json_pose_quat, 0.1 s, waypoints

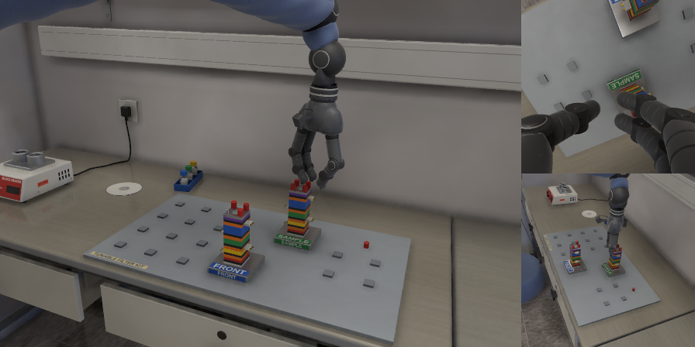R 804 -649 212, -1 3 -100, 5 100 3, 18, tips 0 -21 176, 15 20 178, -15 19 178. Base. Camera 77 -1228 552, 65 68 -34, 73 -68 2
{"arm": {"position": [0.804, -0.649, 0.212], "rotation": [0.004, -0.027, -1.000, -0.016], "gripper": 0.018, "thumb": [0.000, -0.021, 0.176], "index": [0.015, 0.020, 0.178], "middle": [-0.015, 0.019, 0.178]}, "base": [0.000, 0.000, 0.000]}

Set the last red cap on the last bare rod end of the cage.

{"arm": {"position": [0.829, -0.664, 0.203], "rotation": [-0.001, -0.056, -0.998, -0.011], "index": [0.015, 0.019, 0.177]}}
